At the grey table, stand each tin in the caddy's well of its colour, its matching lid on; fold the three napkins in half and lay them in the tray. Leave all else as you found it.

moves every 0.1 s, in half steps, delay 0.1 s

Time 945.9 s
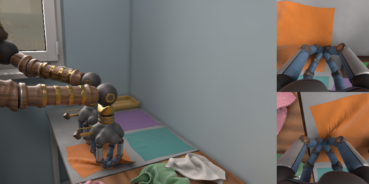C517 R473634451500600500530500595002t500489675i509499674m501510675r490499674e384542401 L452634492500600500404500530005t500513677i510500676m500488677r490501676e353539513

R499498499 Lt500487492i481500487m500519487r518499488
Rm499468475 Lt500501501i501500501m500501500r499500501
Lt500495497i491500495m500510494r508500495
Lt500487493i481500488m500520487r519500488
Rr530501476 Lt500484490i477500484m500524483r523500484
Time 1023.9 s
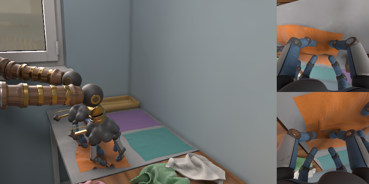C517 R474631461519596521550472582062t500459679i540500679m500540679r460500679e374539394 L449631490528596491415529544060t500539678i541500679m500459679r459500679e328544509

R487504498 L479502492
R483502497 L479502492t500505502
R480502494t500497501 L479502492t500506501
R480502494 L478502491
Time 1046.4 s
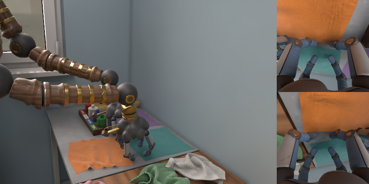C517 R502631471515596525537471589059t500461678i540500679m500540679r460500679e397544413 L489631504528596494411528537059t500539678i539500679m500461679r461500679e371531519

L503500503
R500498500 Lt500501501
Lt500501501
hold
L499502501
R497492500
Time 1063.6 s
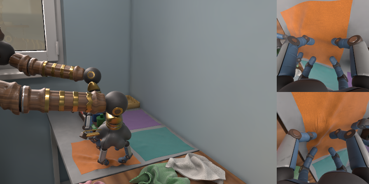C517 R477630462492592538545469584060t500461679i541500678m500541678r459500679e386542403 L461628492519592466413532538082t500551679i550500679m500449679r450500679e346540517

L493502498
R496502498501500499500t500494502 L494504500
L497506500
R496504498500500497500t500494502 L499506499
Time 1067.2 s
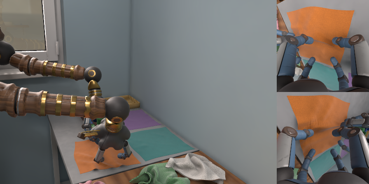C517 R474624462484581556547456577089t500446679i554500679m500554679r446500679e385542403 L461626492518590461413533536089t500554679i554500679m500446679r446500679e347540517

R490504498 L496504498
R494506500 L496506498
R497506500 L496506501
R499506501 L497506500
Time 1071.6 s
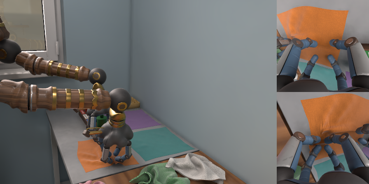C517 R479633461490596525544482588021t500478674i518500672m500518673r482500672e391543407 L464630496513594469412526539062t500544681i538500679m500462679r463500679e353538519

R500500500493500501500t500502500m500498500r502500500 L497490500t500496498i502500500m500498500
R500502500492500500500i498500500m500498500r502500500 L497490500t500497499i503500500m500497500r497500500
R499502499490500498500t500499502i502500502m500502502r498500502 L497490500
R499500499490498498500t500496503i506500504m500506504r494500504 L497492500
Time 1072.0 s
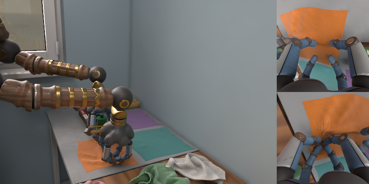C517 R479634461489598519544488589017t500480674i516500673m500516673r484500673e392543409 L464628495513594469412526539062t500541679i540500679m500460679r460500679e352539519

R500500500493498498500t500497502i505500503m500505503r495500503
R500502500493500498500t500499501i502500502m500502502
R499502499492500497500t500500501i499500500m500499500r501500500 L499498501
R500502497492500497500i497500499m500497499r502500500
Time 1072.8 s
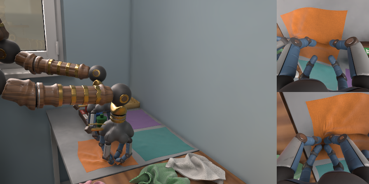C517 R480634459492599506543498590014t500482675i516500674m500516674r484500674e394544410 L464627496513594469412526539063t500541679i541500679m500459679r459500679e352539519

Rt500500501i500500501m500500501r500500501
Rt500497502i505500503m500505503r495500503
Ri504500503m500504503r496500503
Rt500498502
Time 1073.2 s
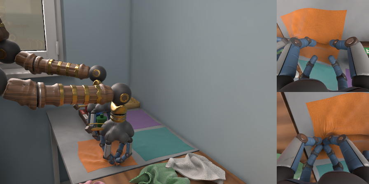C517 R480634460492600505543499590014t500483675i516500675m500516675r484500675e394544410 L464627496513594469412526539063t500541679i541500679m500459679r459500679e352539519

Rt500499501i499500500m500499500r500500501
Rt500500501i497500499m500497499r502500500
Rt500502500i495500498m500495498r503500499
Rt500503499i494500497m500494497r505500497
R499498501t500504498i493500497m500493497r507500497
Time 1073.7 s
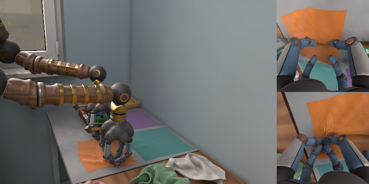C517 R480634459492600505543499590012t500483676i515500675m500515675r485500675e394544410 L464627496513594469412526539063t500541679i541500679m500459679r459500679e352538519

R499496501t500505498i494500497m500494497r507499497
R497492500t500503499i497501499m501497499r503499499
R497490500t500500501i501501501m501501501r499499501
R497488500t500499501i502501501m501502501r498499501
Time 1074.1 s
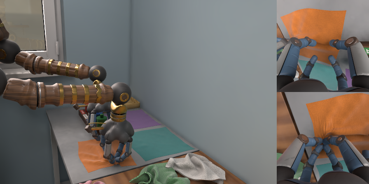C517 R480633459493600505543499590008t500485676i513499674m499513675r488501674e393543410 L464627496513594469412526539063t500541679i541500679m500459679r459500679e352539519

R497488500i501501501m501501501
R497488500
R499486501
R499484501m500499500
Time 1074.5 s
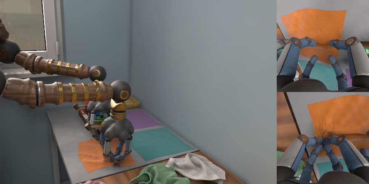C517 R480631459493600505543499590011t500484677i514500676m500514676r486500675e393543409 L464627496513594469412526539063t500541679i541500679m500459679r459500679e352539519

R497484500i499500500
R497486500t500501500
R497486500
R497486500
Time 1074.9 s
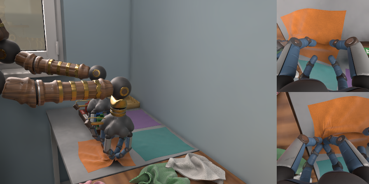C517 R480628460493600505543499590010t500484677i514500676m500514676r486500675e393543409 L464627496513594469412526539063t500541679i541500679m500459679r459500679e352539519

R497488500r501500501
R497490500
R497492500r501500500
Rt500501500i499500500m500498500
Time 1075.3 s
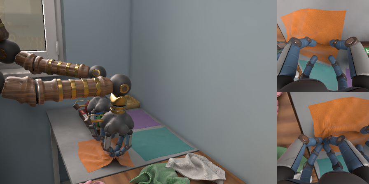C517 R480626459493600505543499590010t500485677i514500676m500514676r486500676e392543409 L464627496513594469412526539063t500541679i541500679m500459679r459500679e352539519

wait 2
Ri498500499r502500499
Rt500501500
R500496500
R501494501 L497498500
R501492501i498501499m500498499 L497496500
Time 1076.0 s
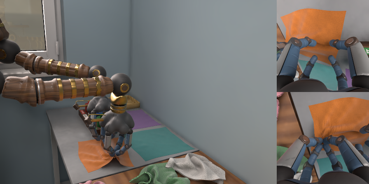C517 R480625460492600505543499590008t500486677i513499676m500513677r486500676e393543409 L464627496513594469412526539063t500541679i541500679m500459679r459500679e352539519

R501490501 L497494500
R503488503
R501486504 L497496500
R501486504 L497494500
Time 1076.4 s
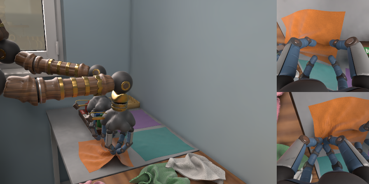C517 R481623460493600505543499590008t500486677i513499676m499513676r486500676e393543410 L464626496513594469412526539063t500541679i541500679m500459679r459500679e352539519

R503486503 L497494500
R506486503 L497494500
R504486504 L497494500
R503486503 L499494501
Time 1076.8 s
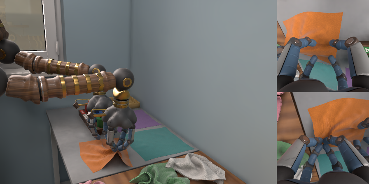C517 R483620461493600505543499590008t500486677i513499676m499513676r486500676e394544411 L464625496513594469412526539063t500541679i541500679m500459679r459500679e352539519

R503486503 L499494501
R503486503 L497494500
R501488501 L497494500
R500490503 L497496500
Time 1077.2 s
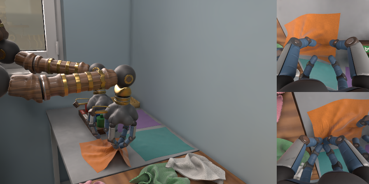C517 R484617461493600505543499590008t500486677i513499676m499513676r486500676e395544412 L464624496513594469412526539063t500541679i541500679m500459679r459500679e352539519

hold
R499496501 L497498500
hold
hold
hold
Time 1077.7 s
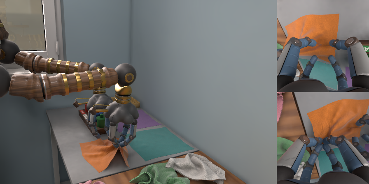C517 R484617462492600505543499590008t500486677i513499676m499513676r486500676e395544412 L464624496513594469412526539063t500541679i541500679m500459679r459500679e352539519

hold
R496498498 L499498499t500501500i501500500m500499500r499500500
R493498498 L499500496497500500500t500502500i502500500m500498500r497500500
R492498497 L499502493496500498500i502500500m500498500
R492498497 L500502492496498498500t500502500i502500500m500498500
R492498497 L499502490494498500500t500503500i503500500m500497500r497500500
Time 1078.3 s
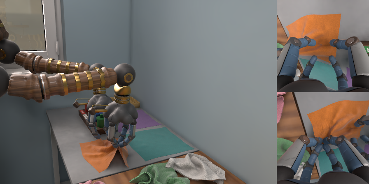C517 R483617461493600505543499590008t500486677i513499676m499513676r486500676e394544411 L464625494514593467411527538067t500543679i543500679m500457679r457500679e352539518

R492498497 L499502490493500498500r498500500
R492498497 L502504490493500498500t500504500i504500500m500496500r496500500
R492498497 L502504490494498500500t500502500i502500500m500498500r498500500
R492498497 L500502492494498500500t500503500i504500500m500496500r496500500
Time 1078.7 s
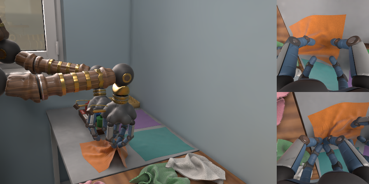C517 R481617460493600505543499590008t500486677i513499676m499513676r486500676e393543410 L465626492514592462411529536074t500547679i547500679m500453679r453500679e353538519

R493498498 L500502492494500497500i502500500m500498500r498500500
R493498498 L499502493496500498500t500503500i503500500m500497500r497500500
R492498497 L499502496497500500500
R492498497 L499504499
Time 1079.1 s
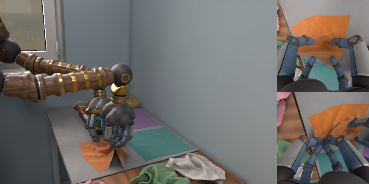C517 R480617460493600505543499590008t500486677i513499676m499513676r486500676e392543409 L465627490515590459411530535080t500550679i550500679m500450679r450500679e353538519

R492498497 L497510500
R492498497 L497510500
R492498497 L499508501
L499508501
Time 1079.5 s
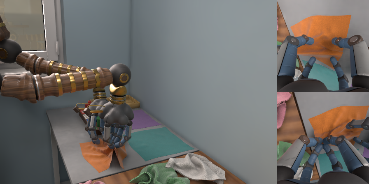C517 R479617459493600505543499590008t500486677i513499676m499513676r486500676e391543408 L465629490515590459411531535081t500551679i550500679m500450679r450500679e354538519

L497508500
L497506500
L497506500
Lt500501500
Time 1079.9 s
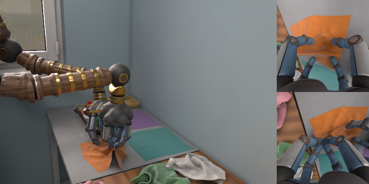C517 R479617459493600505543499590008t500486677i513499676m499513676r486500676e391543408 L465630490514590460411530535080t500549679i550500679m500450679r450499679e355538519

L499506499t500504500i503500500m500497500r497501500
L497506497497500497500t500505500
L494504497t500505501r496501501
L493502496497500497500t500508501i503500500m500497500r493500501
L492502494496500498500t500509502r492500501
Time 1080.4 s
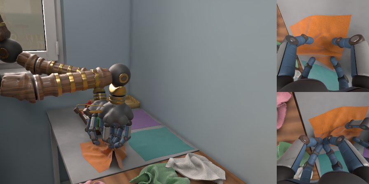C517 R479617459492600505543499590008t500486677i513499676m499513676r486500676e391543408 L465630490515590459411531535084t500551678i553500679m500447679r449500678e354538519

L492502494496500498500t500512502i505500500m500495500r489500501
L492502494496500498500i502500500m500498500
L490502493496500498500t500514502i505500500m500495500r487500501
L490502493496500498500t500512501i502500500m500498500r490500501
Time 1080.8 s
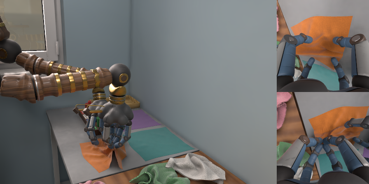C517 R479617459492600505543499590008t500486677i513499676m499513676r486500676e391543408 L465629489516589457412532534093t500556678i557500679m500443679r443501678e353538519

L492504494496500498500t500516501i506500500m500494500r486499501
L490504495496500498500t500513501i503500500m500497500r490499501
L489504494496500498500t500516501i506500500m500494500r486499501
L489504494496500498500i504500500m500496500
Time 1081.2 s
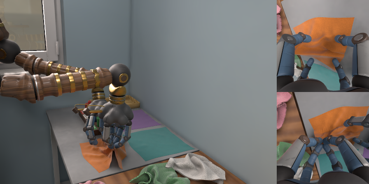C517 R479617459492600505543499590008t500486677i513499676m499513676r486500676e391543408 L464628488516588456412533534105t500563678i562500679m500438679r436500679e352539518

L489504494496500498500t500517500i506500500m500494500r485500500
L490506495496500498500m500496500
L490506495494500497500t500517500i505500500m500495500r486500500
L487506495t500516500i505500500m500495500r487500500
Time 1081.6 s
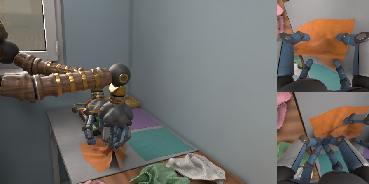C517 R479617459492600505543499590008t500486677i513499676m499513676r486500676e391543408 L464628487517587454412535533118t500570678i567500679m500433679r429500679e351539518

L487506495496498498500t500517500i505500500m500495500r486500499
L489506494494498500500t500517500i505500500m500495500r487501499
L487506493494500500500t500517499i505500500m500495500r488501499
L489506494496500498500r490502500
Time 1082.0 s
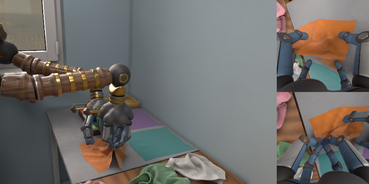C517 R479617459492600505543499590008t500486677i513499676m499513676r486500676e391543408 L463627486518586452412536532131t500578678i573500679m500427679r421499678e350539518

L489508497t500503501i494500500m500506500r503501501
Lt500493501i487500499m500514499r514501501
Lt500488501i481500498m500519498r521501500
Lt500489500
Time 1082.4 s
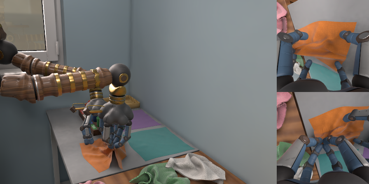C517 R479617459493600505543499590008t500486677i513499676m499513676r486500676e391543408 L462627486517586452412535532122t500576679i566500679m500434679r427499679e349539518

Lt500501500i513500500m500487500r493501500
Li518500501m500482501
Lt500508500m500484501r488500500
Lr493500500
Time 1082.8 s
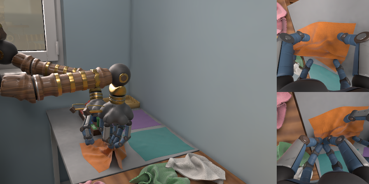C517 R479617459492600505543499590008t500486677i513499676m499513676r486500676e391543408 L463627486518586452412536532124t500572678i573500679m500428679r430500679e349539518

Lt500507500r493500500
Lt500508501r493500500
L494502497t500509501i501500500m500499500r492500500
L494500497496500501500t500509501r492500500
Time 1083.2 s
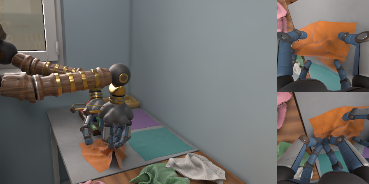C517 R479616459492600505543499590008t500486677i513499676m499513676r486500676e391543408 L463627486518586451412536532130t500574679i576500679m500424679r425500679e349539518

L496498498497502503500t500506500i499500500m500501500r496500500
L500498500500502506500t500499500i496500500m500504500r503500500
L501498501500500506500t500491500i490500500m500510500r511500500
L501498501501500504500t500486499i484500499m500516499r517501499
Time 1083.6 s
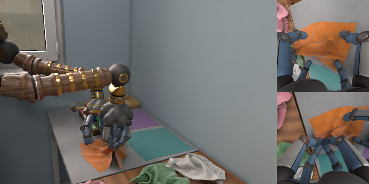C517 R479617459492600505543499590008t500486677i513499676m499513676r486500676e391543408 L463626485514586451411533532127t500575679i572500679m500428679r427500678e352539519

L501500504503502503500i489500499m500511499r513500499
L501502504503502503500t500498500i502500500m500498500r499500500
L501502504504500502500t500499501i503500501m500497501r497500501
L501500504506500503500
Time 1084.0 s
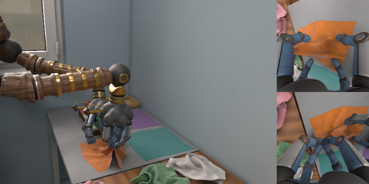C517 R479616459492600505543499590008t500486677i513499676m499513676r486500676e391543408 L464627486512587453411530534113t500567679i566500678m500435679r435500678e354538519

L501502504506500503500t500496500i497500500m500503500r503500500
L501502504504500502500i495500500m500505500r505500500
L500502503504500502500t500499500i499500500m500501500r501500500
L501502504504500502500t500496500i496500500m500504500r504500500
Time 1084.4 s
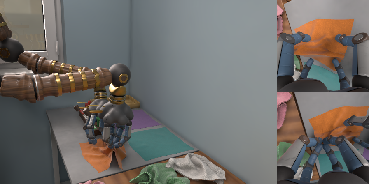C517 R479617459492600505543499590008t500486677i513499676m499513676r486500676e391543408 L465628487510589456410527535106t500563679i562500679m500438679r438500679e356537519

L501502504504500502500t500496499i495500499m500505499r504500499
L501502504504500502500t500499500i499500500m500501500r501500500
L501502504504500502500t500495500i496500500m500505500r504500500
L501502504506500500500i496500501r504500501
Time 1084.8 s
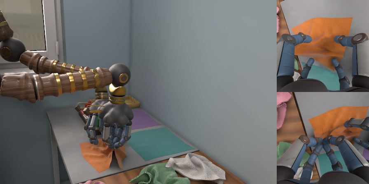C517 R479617459492600505543499590008t500486677i513499676m499513676r486500676e391543408 L465629488509591459410525535099t500560679i559500679m500441679r441500678e358536519

L498502504506500500500t500495500m500505500
L498502504506500500500t500495500i495500500m500505500r504500500
L498502504504500499500t500495500i495500500m500505500r505500500
L498502504503500497500t500495500i495500500m500504500r505500500
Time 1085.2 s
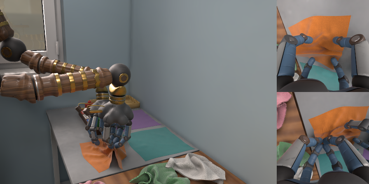C517 R479617459492600505543499590008t500486677i513499676m499513676r486500676e391543408 L466630490509592463410524536085t500553679i554500679m500447679r446500679e359536519

L497504503504498496500t500496500i495500500m500504500r505500500
L497504500503498494500t500497499i496500499m500504499r503500499
L496502498503500494500t500494498i491500497m500509498r508501498
L497502500t500500501i499500500m500500501r501501500
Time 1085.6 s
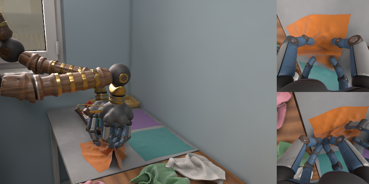C517 R479617459492600505543499590008t500486677i513499676m499513676r486500676e391543408 L466631490513593465411526537075t500547678i547500678m500453678r452500678e356537519

L497502500t500499501i499500501m500501501r502500501
L496502501503500500500t500499500i498500500m500502500r502500500
L493504501t500494498i490500497m500510497r510500497
L493504501503500500500t500491497i485500495m500515495r515500495
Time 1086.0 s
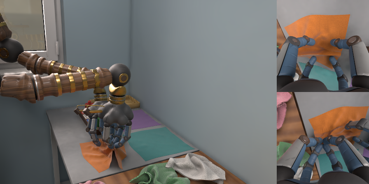C517 R479617459492600505543499590008t500486677i513499676m499513676r486500676e391543408 L465631490512594467411525537067t500544677i543500677m500457678r457500677e356537518

L493502501504498502500
L493502501504498502500t500494499i492500498m500509498r508500498
L493500501504500502500t500499501i498500501m500502501r501500501
L493500501504500502500t500505504i507500505m500493505r493500505
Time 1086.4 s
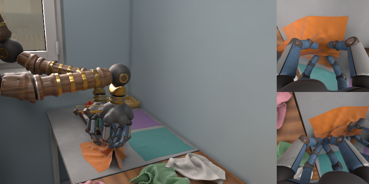C517 R479617459492600505543499590008t500486677i513499676m499513676r486500676e391543408 L464632490511595470410522537046t500535676i531500674m500469674r468500674e356537518

L493500501504500502500t500502504i505500505m500494505r495500505
L493502501504500502500t500500502
L493502501504500502500t500499500i496500499m500505499r504500499
L492504500504500502500t500495498i488500495m500513495r511501496
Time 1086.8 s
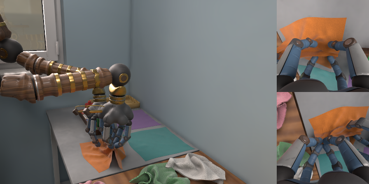C517 R479617459492600505543499590008t500486677i513499676m499513676r486500676e391543408 L463632491510596473410520538051t500534678i536500679m500464679r464499678e356537518

L490504501504500502500t500492497i484500494m500517493r515501494
L493502501504500502500t500494498m500512495
L494500500503502500500t500496499m500507498r507500498
L493500501504502502500t500497499i496500499
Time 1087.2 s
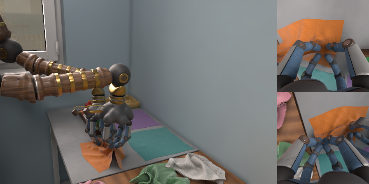C517 R479617459492600505543499590008t500486677i513499676m499513676r486500676e391543408 L462633491509597476410518539027t500527675i521500673m500480673r478500673e356538517

L493500501504500502500m500503500r502500500
Lt500497500i498500500r503500500
Li498500500m500503500
Lt500498500i498500500
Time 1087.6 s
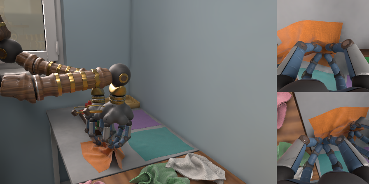C517 R479617459492600505543499590008t500486677i513499676m499513676r486500676e391543408 L462633491508597478409517539022t500524675i518500673m500482673r481500673e355538517

Lt500497499i497500499m500503499r503501499
hold
L497500500503500500500i498500500
L497500500506500503500t500499501i500500501m500500501r500501501
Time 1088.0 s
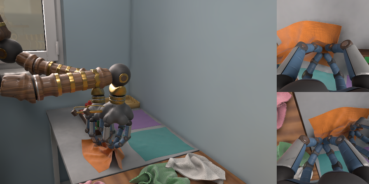C517 R479617459492600505543499590008t500486677i513499676m499513676r486500676e391543408 L462633491508597478409516539017t500522674i515500672m500485672r483500672e356538517

L497500500505500506500t500503502i505500503m500495503r496500503
L499500501505500506500t500504503i506500504m500495504r495500504
L499502501507500504500t500502501i504500502
L496502501507500504500t500501501i501500501m500499501r499500501
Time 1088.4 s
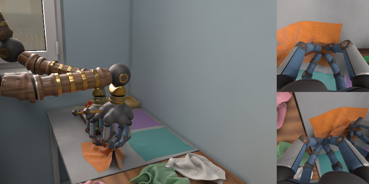C517 R479617459492600505543499590008t500486677i513499676m499513676r486500676e391543408 L462634491504598483409510540023t500523676i520500676m500480676r479500676e359536517

L496502501506500503500t500500501i498500499m500502499r502500499
L497502500506500503500t500499500i496500498m500504498r503500498
L497504500506500503500t500498500i495500498m500505498r504500498
L497504500506502503500t500498500i495500498m500506498r505500498
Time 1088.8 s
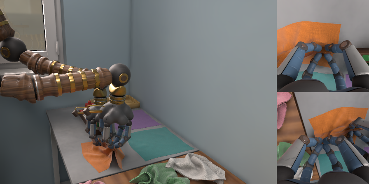C517 R479617459493600505543499590008t500486677i513499676m499513676r486500676e391543408 L461634492501599488409506540018t500521675i517500674m500483675r482500675e361535516

L499502501507502502500t500497499i495500498m500506497r506500498
L499502501507500502500t500497499i495500498m500505498r505500498
L497502500507500502500t500497499i495500498m500504498r505500498
L497500500506500500500
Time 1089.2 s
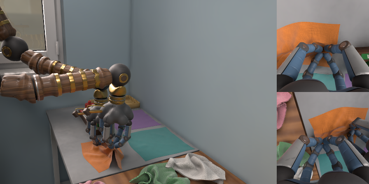C517 R479617459492600505543499590008t500486677i513499676m499513676r486500676e391543408 L461634492499600492409502541012t500519675i514500673m500487673r485499674e363535516

L499500501503500500500m501504498
Lt500497499i495499498
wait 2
Lr505501498
hold
Li495499498m501504498
Lr506501497
hold
L500498500m501505498
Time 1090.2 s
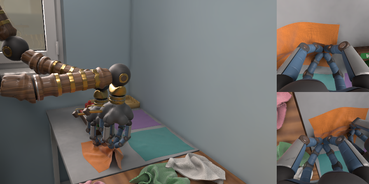C517 R479617459492600505543499590008t500486677i513499676m499513676r486500676e391543408 L461634492498600494409501541010t500517675i514501674m499488673r485500674e364534515

L500496500t500497499
L497492500t500498500m501504499r505500498
L497490500t500501501i499499500m501499501r501500500
L497490500t500503502i502499502m501497502r497500502
L497488500i501499501
